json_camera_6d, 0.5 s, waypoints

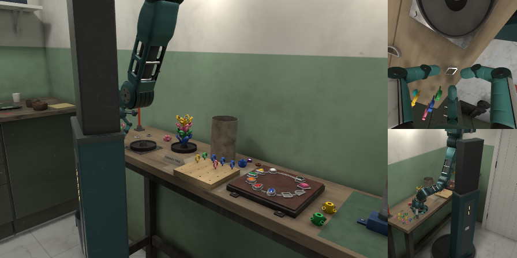R -335 41 1217, -2 96 27, -67 18 -72, 42, tips 0 -35 142, 22 13 136, -23 13 137. Base. Camera 1254, 3 -96 -27
{"arm": {"position": [-0.335, 0.041, 1.217], "rotation": [0.740, 0.197, -0.644, -0.673, 0.181, -0.718], "gripper": 0.042, "thumb": [0.000, -0.035, 0.142], "index": [0.022, 0.013, 0.136], "middle": [-0.023, 0.013, 0.137]}, "base": [0.000, 0.000, 0.000]}

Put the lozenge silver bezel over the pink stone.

{"arm": {"position": [-0.335, 0.041, 1.217], "rotation": [0.739, 0.197, -0.644, -0.673, 0.181, -0.717], "gripper": 0.034, "thumb": [0.000, -0.033, 0.139], "index": [0.019, 0.011, 0.136], "middle": [-0.019, 0.011, 0.135]}, "base": [0.000, 0.000, 0.000]}
